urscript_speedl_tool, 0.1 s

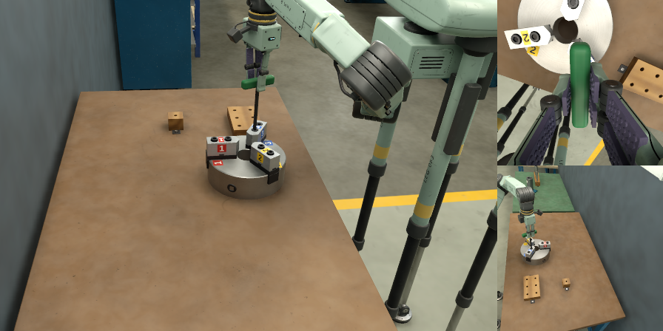R 47 476 1079, 0 100 0, -53 0 85, 17. Base. Camera 1544, 3 55 83, 100 -5 0

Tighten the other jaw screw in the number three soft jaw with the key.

speedl(in_tool([0.005, 0.002, -0.004, 0.01, -0.01, -2.03]), a=5)
rq_move(255)
set_base([0.000, 0.000, 0.00])
